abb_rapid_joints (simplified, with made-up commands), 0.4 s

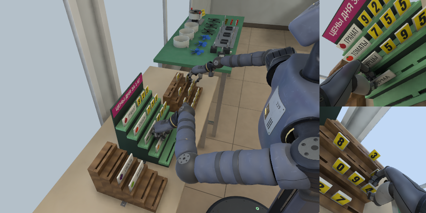R joints -27 65 13 73 95 -19 -36, 429 -680 891, 22 -15 -96, 97 -10 24, 19, tips 15 30 124, 24 63 126, 6 64 125, -10 40 66, -22 39 59. L joints 60 -4 -93 77 18 -84 84, 529 -117 908, 10 11 -99, -99 6 -9, 1, tips 15 -38 124, 23 -53 126, 7 -55 125, -11 -43 56, -22 -42 51. Torso joints 803. Base. Camera 333 587 1729, 20 -74 -64, -97 -23 -4
T_ROB_R: MoveAbsJ [-27.1,65.4,12.7,72.7,95.2,-19.1,-36.2], v10, fine, tool0;
T_ROB_R: g_MoveTo 18.5;
T_ROB_R: Set_thumb [14.8,30.0,124.0];
T_ROB_R: Set_index [24.2,62.9,125.5];
T_ROB_R: Set_middle [6.3,64.1,125.3];
T_ROB_R: Set_ring [-10.2,40.2,66.0];
T_ROB_R: Set_little [-21.7,38.7,59.4];
T_ROB_L: MoveAbsJ [60.5,-3.5,-93.1,77.4,18.2,-83.6,83.6], v10, fine, tool0;
T_ROB_L: g_MoveTo 0.7;
T_ROB_L: Set_thumb [15.1,-38.0,124.4];
T_ROB_L: Set_index [23.2,-52.8,125.7];
T_ROB_L: Set_middle [6.8,-54.6,124.8];
T_ROB_L: Set_ring [-10.5,-43.0,56.1];
T_ROB_L: Set_little [-22.0,-41.7,51.0];
Set_torso [802.8];
Set_base [0.0,0.0,0.0];

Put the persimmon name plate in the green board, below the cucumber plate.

T_ROB_R: MoveAbsJ [-21.6,57.5,20.0,72.3,83.8,-28.7,-36.3], v80, fine, tool0;
T_ROB_R: g_MoveTo 9.3;
T_ROB_R: Set_thumb [14.8,34.0,124.0];
T_ROB_R: Set_index [24.2,56.9,125.5];
T_ROB_R: Set_middle [6.3,59.1,125.3];
T_ROB_R: Set_ring [-10.2,40.2,65.5];
T_ROB_R: Set_little [-21.5,39.4,59.1];
T_ROB_L: MoveAbsJ [60.4,-3.1,-93.8,78.1,17.0,-83.0,83.8], v10, fine, tool0;
T_ROB_L: g_MoveTo 0.0;
T_ROB_L: Set_thumb [16.1,-41.0,123.4];
T_ROB_L: Set_index [23.2,-50.8,124.7];
T_ROB_L: Set_middle [6.8,-53.6,123.8];
T_ROB_L: Set_ring [-10.7,-43.3,56.0];
T_ROB_L: Set_little [-21.6,-41.7,50.9];
Set_base [-0.1,0.0,0.0];
